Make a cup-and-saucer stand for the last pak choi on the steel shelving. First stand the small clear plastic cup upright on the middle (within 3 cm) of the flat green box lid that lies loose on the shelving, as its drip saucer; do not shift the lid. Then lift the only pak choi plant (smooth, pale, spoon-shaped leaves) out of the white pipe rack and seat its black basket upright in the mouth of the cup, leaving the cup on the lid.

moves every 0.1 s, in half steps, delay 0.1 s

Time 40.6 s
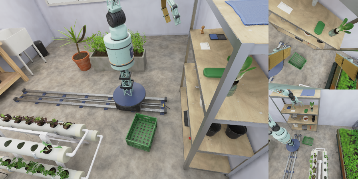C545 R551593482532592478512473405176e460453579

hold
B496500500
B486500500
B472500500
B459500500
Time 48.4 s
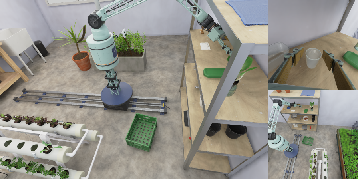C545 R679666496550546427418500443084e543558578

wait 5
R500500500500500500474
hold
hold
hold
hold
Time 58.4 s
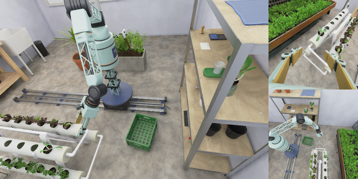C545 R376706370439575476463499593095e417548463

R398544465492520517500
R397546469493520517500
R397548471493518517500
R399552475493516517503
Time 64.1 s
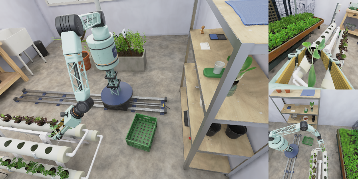C545 R336714370421556475471501596067e398569454

R602462543504482498500
R602466543502480498500
R602466543502480500500
R602466543502482500500
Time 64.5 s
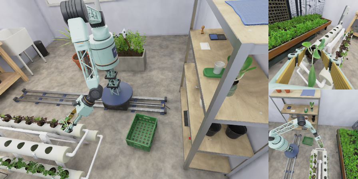C545 R357706379426557463456501590067e411553460

R602466541504482500500
R604464543504480500500
R604466543502480500500
R604468543502480500500
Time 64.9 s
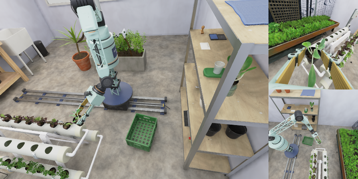C545 R379699388433557453443500582067e424542467

R602468541502480500500
R604468543502478500500
R604466543502478500500
R604466543502480500500
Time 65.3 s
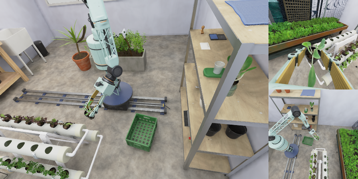C545 R397693396440557444432501573067e437532476

R602466541502480500500
R604468541502478500500
R604468541502478500500
R604468541500478500500
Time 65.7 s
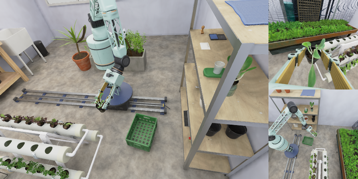C545 R419686405449557435421500562067e449524486

R604468541500478500500
R604470543502478500500
R606470542502476500500
R606470542500476500500
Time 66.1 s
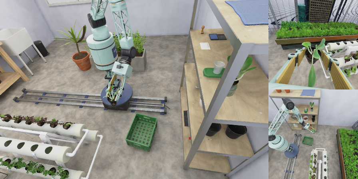C545 R442679415461557428412500547067e460517498

R606470540500476500500
R606470540500478500500
R606470542502478498500
R606470542502476498500
